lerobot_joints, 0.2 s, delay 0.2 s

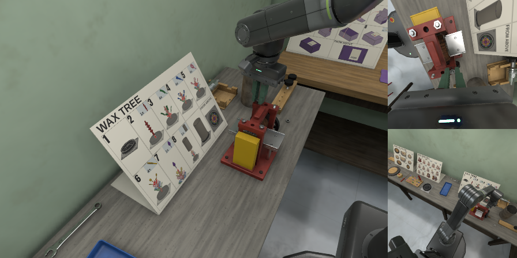R joints 21 34 85 0 61 80, 496 -234 181, 0 0 -100, 98 -18 0, 12. Torso joints 454. Camera 327 355 626, 42 -59 -69, -84 -54 -5
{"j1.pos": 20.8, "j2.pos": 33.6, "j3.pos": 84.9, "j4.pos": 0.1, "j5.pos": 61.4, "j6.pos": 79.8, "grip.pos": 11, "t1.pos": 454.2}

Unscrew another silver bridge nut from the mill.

{"j1.pos": 20.8, "j2.pos": 33.8, "j3.pos": 84.7, "j4.pos": 0.2, "j5.pos": 61.6, "j6.pos": 25.3, "grip.pos": 6, "t1.pos": 454.3}
